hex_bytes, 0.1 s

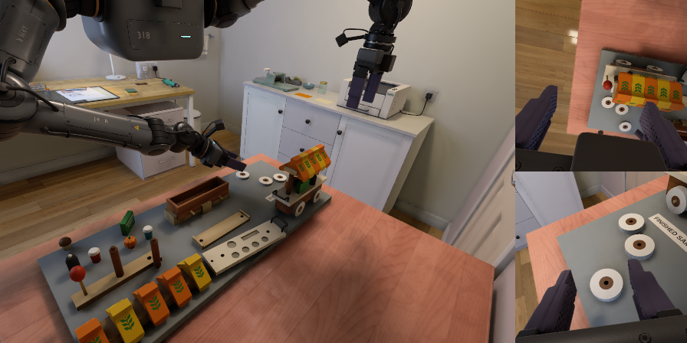R -30 404 736, 75 52 41, 47 0 -88, 58. L 286 155 673, 0 100 0, -67 0 -74, 94. Base. Camera 486, 5 51 86, 100 -9 0

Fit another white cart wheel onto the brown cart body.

7D7805867800800800616800800800800800800000800800800
